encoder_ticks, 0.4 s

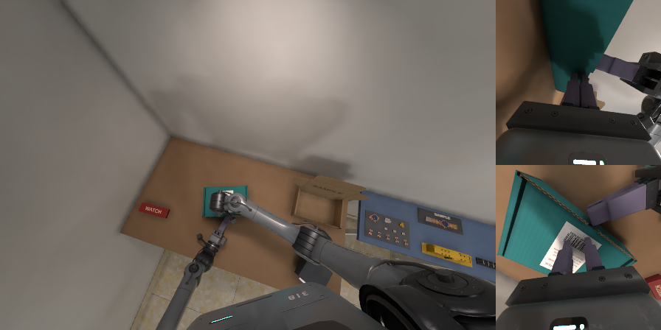R joints 11 -4 -47 72 -24 -80 37, 349 72 87, 3 0 -100, -57 82 -2, 25. L joints -20 14 -25 65 -17 40 -94, 289 78 59, 74 -65 -15, 17 -3 99, 6. Torso joints 661. Base. Camera 215 -13 969, 35 -9 -93, -24 -97 0
2173,2001,1510,2862,1772,1135,2466,25,1817,2213,1758,2788,1858,2505,977,6,661,0,0,2048

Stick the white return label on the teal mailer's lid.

2153,1997,1530,2883,1758,1113,2462,24,1801,2224,1764,2807,1858,2507,981,8,661,0,0,2048
